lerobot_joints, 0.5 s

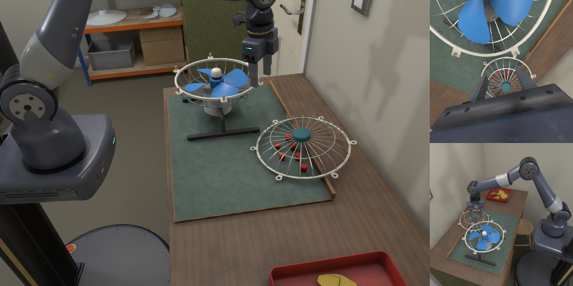R joints -18 46 62 -1 69 54, 599 172 1030, 6 1 -100, 59 81 5, 63. Torso joints 553. Base. Camera 474 -633 1465, -1 77 -64, 100 -2 -4
{"j1.pos": -17.9, "j2.pos": 45.6, "j3.pos": 62.0, "j4.pos": -0.5, "j5.pos": 68.8, "j6.pos": 54.0, "grip.pos": 57, "t1.pos": 552.6, "forward.pos": 0.0, "left.pos": 0.0, "turn_left.pos": 0.0}

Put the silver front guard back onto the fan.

{"j1.pos": -9.9, "j2.pos": 57.1, "j3.pos": 51.9, "j4.pos": -0.1, "j5.pos": 64.7, "j6.pos": 25.9, "grip.pos": 57, "t1.pos": 552.6, "forward.pos": 0.0, "left.pos": 0.0, "turn_left.pos": 0.0}
